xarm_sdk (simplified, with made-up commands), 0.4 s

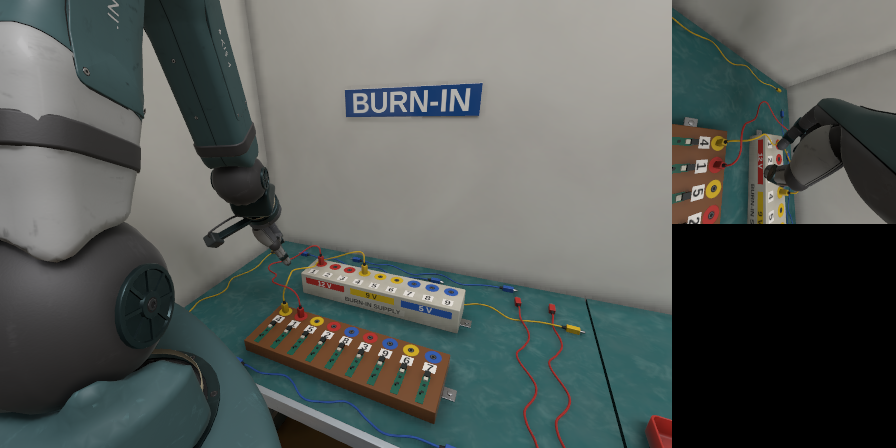R 396 268 195, 35 -14 -93, 41 91 2, 14, tips 15 26 124, 15 67 125, 6 44 75. Base. Camera 62 -236 508, 64 66 -39, 70 -71 -6
arm.set_servo_cartesian([395.9, 267.7, 194.9, 179.0, 22.2, 155.1])
arm.set_gripper_position(126)
arm.move_thumb(14.9, 26.2, 124.2)
arm.move_index(15.5, 67.1, 125.4)
arm.move_middle(6.4, 43.6, 74.5)
base.move(0.0, 0.0, 0.0)

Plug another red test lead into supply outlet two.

arm.set_servo_cartesian([417.5, 248.7, 238.4, 174.3, 15.5, 140.8])
arm.set_gripper_position(128)
arm.move_thumb(15.0, 25.7, 124.2)
arm.move_index(15.4, 67.4, 125.4)
arm.move_middle(6.3, 43.5, 74.6)
